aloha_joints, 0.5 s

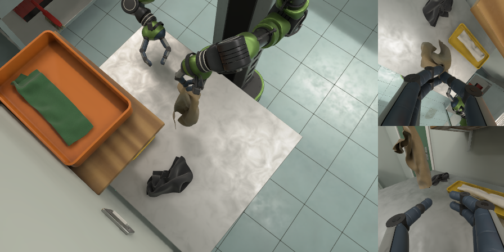R joints 20 -21 87 72 -100 -18, 363 -83 988, 67 69 -26, 72 -69 0, 33, tips 0 -26 145, 12 24 146, -12 24 146. L joints 0 -12 138 40 -87 135, 416 128 1176, 18 -15 -97, 54 -81 23, 0, tips 0 6 145, 12 -4 147, -12 -3 147. Torso joints 842. Base. Camera 729 413 2141, -21 -19 -96, -66 75 0
[-0.003, -0.216, 2.406, 0.692, -1.524, 2.361, 0.00, 0.000, 0.006, 0.145, 0.012, -0.004, 0.147, -0.012, -0.003, 0.147, 0.349, -0.372, 1.519, 1.262, -1.750, -0.314, 0.26, 0.000, -0.026, 0.145, 0.012, 0.024, 0.146, -0.012, 0.024, 0.146, 0.842, 0.000, 0.000, 0.000]

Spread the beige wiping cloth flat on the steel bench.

[-0.048, -0.182, 2.491, 0.569, -1.514, 2.629, 0.00, 0.000, -0.019, 0.130, 0.012, 0.017, 0.136, -0.012, 0.018, 0.135, 0.349, -0.372, 1.519, 1.262, -1.750, -0.314, 0.26, 0.000, -0.025, 0.145, 0.012, 0.024, 0.146, -0.012, 0.024, 0.146, 0.842, 0.000, 0.000, 0.000]
